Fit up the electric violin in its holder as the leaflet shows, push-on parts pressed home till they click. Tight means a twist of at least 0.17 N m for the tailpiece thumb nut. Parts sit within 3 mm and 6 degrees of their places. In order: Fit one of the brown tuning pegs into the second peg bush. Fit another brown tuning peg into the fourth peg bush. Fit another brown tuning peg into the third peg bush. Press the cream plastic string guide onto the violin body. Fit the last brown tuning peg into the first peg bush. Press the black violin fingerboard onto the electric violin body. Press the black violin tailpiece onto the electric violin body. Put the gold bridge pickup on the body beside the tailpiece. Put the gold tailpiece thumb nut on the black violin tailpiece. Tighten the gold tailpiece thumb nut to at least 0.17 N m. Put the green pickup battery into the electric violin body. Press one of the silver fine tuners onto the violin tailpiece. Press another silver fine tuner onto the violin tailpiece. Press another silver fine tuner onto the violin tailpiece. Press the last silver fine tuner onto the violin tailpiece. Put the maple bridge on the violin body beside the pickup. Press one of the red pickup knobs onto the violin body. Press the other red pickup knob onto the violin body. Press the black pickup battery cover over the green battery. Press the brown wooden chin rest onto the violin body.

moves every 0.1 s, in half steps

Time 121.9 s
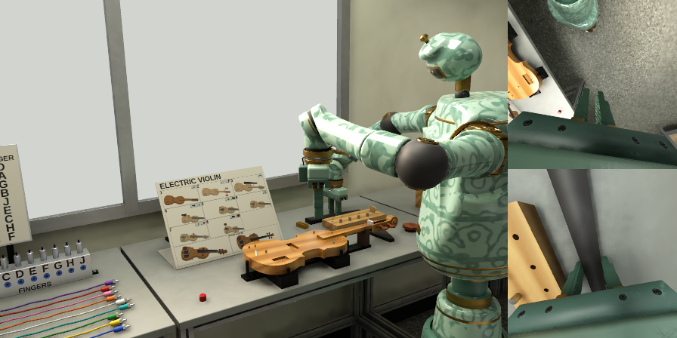C513 R575665738499600499453500588033e629566715 L531591525500600500488500401013e570547465

R497446490
R493430463
R489426434
R484428413
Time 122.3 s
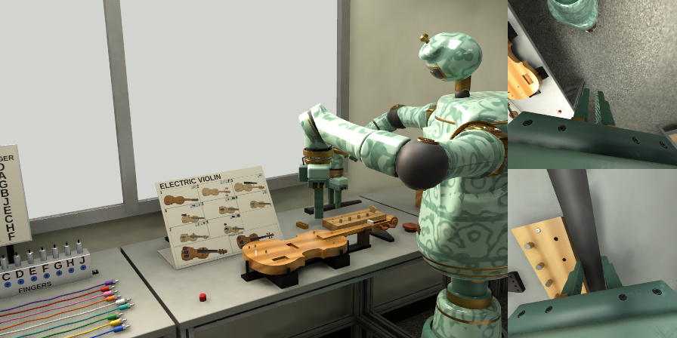C513 R573650728498600500453499588033e636560717 L531591525500600500488500401013e570547465

R481434401
R480444394e494480501
R479456388
R480468384
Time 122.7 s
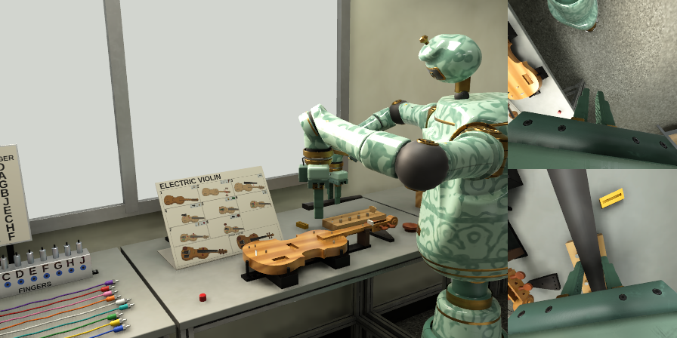C513 R570640708498600500453499588033e636556718 L531591525500600500488500401013e570548465

R478478380
R478486380
R478488380
R480490380500500498500
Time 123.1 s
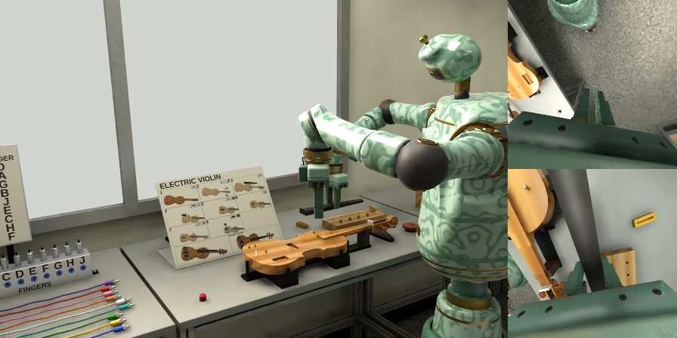C513 R564636680499600500453499588033e625555715 L531591525500600500488500401013e570547465

R480490380
R481492388
R483494401e429496462
R489504420
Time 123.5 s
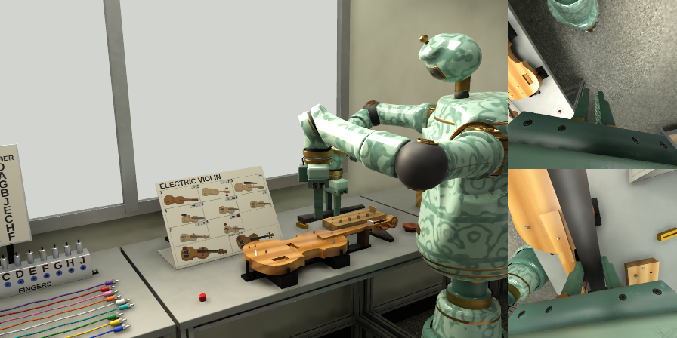C513 R561635657500600501453499588033e608555708 L531591525500600500488500401013e570547465

R492514440
R496520469
R497520490
R500514500
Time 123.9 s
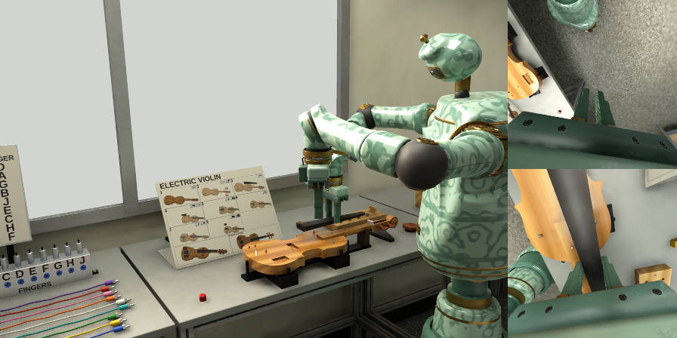C513 R560639651500600500453500588033e601557703 L531591525500600500488500401013e570547465

hold
R502500500
hold
R500500500
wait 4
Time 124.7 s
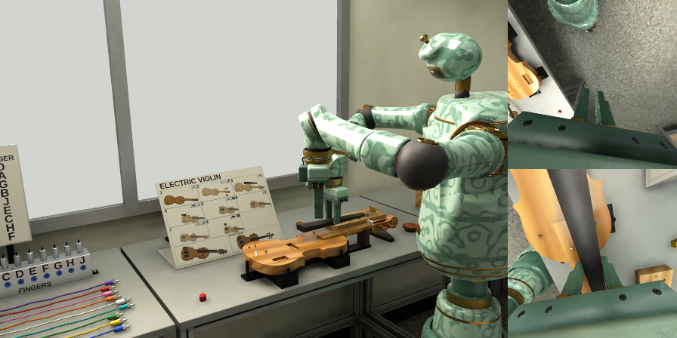C513 R560640651500600500453499588033e601557703 L531591525500600500488500401013e570547465

R510500487498498500500
R518502474
R521506469
R519508468
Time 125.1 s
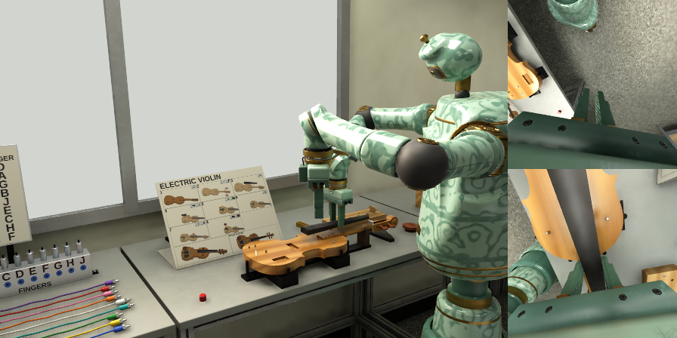C513 R563641646500600500452500588033e600558702 L531591525500600500488500401013e570547465

R513510478498500502500
R507512491
R502508498
hold
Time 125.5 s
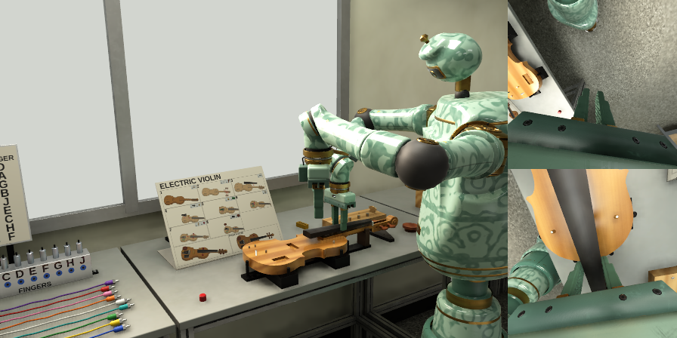C513 R564643644499600499452501588033e599560701 L531591525500600500488500401013e570547465

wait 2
R502498500
R502496500
R500498498
R500502498
R502508500
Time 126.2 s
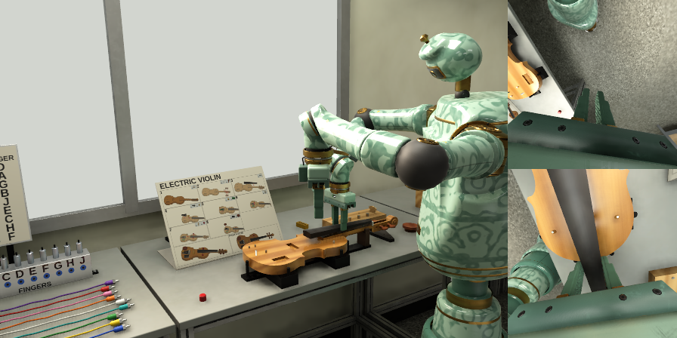C513 R564643644499600499452501588033e599561701 L531591525500600500488500401013e570547465

R502510500
R500512500
R500510500
R502510500
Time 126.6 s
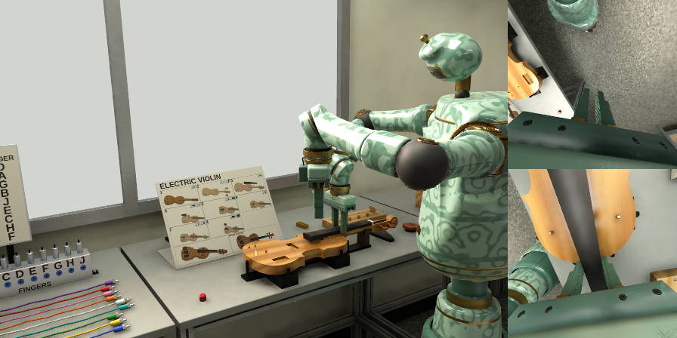C513 R564645644499600499452500588033e599562701 L531591525500600500488500401013e570547465

R502514500500500498500
R502516500
R502516500
R502514500
R502510500
R502506500
